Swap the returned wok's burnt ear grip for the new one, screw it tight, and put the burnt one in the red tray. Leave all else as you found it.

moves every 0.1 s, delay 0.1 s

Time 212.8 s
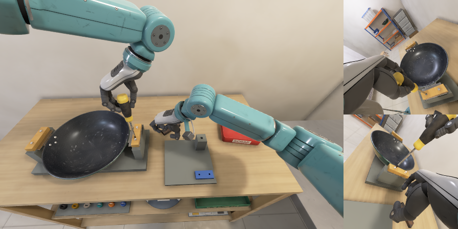C546 R494608327500600500410500543023t516521606i517573608m506544574e582576295 L464569326500600500595500530023t516474625i524436625m507437626e436502291 E497546

hold
L500500499
L500500497
L500503497
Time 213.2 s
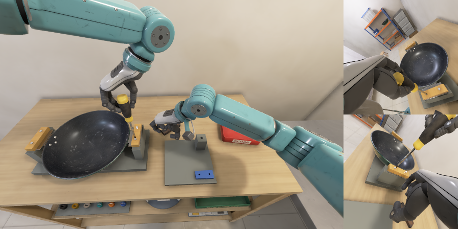C546 R494608327500600500410500543023t516521606i517573608m506544574e582576295 L464569325500600500596500529023t516474625i524436625m507437626e435502291 E497546

L500507499500504500500
L499506501500519500500
L500503501499535500500e489490493
L500503501499544500500
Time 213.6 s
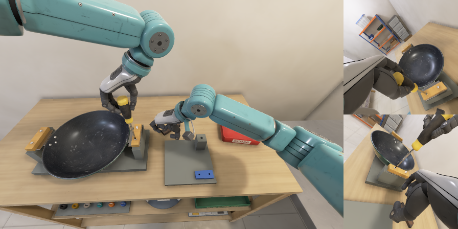C546 R494608327500600500410500543023t516521606i517573608m506544574e582576295 L464570325500600500599500512023t516474625i524436625m507437625e434502290 E497546

L500503501500547500500
L500503501500547500500
L500503501500547500500e469494488
L500503501499547500500
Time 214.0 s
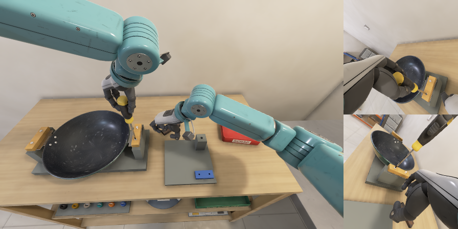C546 R494608327500600500410500543023t516521606i517573608m506544574e582576295 L464570326500600500586500448023t516474625i524436625m507437625e425498287 E497546

L500503500499546500500
L500502500500541500500
L500502500500536500500e469507488
L501503500500532500500
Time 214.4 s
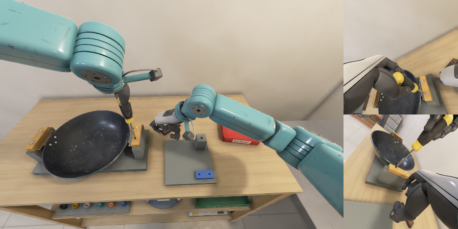C546 R494608327500600500410500543023t516521606i517573608m506544574e582576295 L465570326500600500540500408023t516474625i524436625m507437625e411498281 E497546

L501503500500531500500
L500502500500532500500
L499502500500532500500e475513488
L500503500500531500500
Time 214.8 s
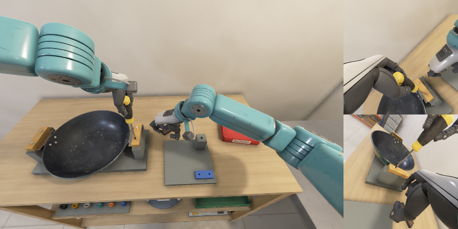C546 R494608327500600500410500543023t516521606i517573608m506544574e582576295 L465570326500600501496501400023t517474625i524436625m507438625e399502276 E497546

L500503500500531500500
L500502500499532500500
L500502500500532500500
L500503500500531500500e489513496
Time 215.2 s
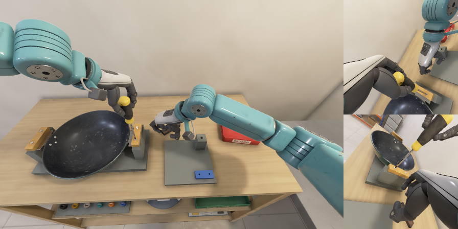C546 R494608327500600500410500543023t516521606i517573608m506544574e582576295 L465570326500600500458500409023t518475625i524436626m507438625e390508272 E497546

L500503500500531500500
L500503500500532500500
L500502500500532500500t497478493
L500502500500532500500
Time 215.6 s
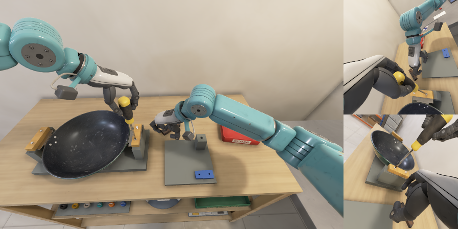C546 R494608327500600500410500543023t516521606i517573608m506544574e582576295 L466570326500600501420500441022t521475625i524435626m507439625e387513271 E497546

L500503500500532500500t495478493m499505498
L500503500499532500500t494477493i498514496e506517513
L500502499499531500500i498515495m500506497
L500502499500524500500t493476492
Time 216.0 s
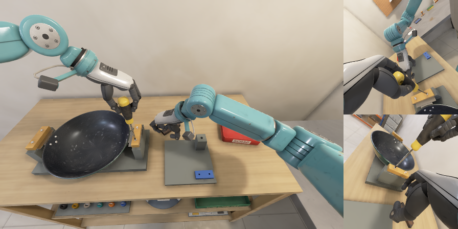C546 R494608328500600500410500543023t516521606i517573608m506544574e582576295 L466570326500600500402500480022t521474624i524434626m506439625e388521276 E497546

L500502499500517500500
L500502500500513500500
L500502500500512500500t492476492i498516495
L500502500500512500500t491475492e506502506
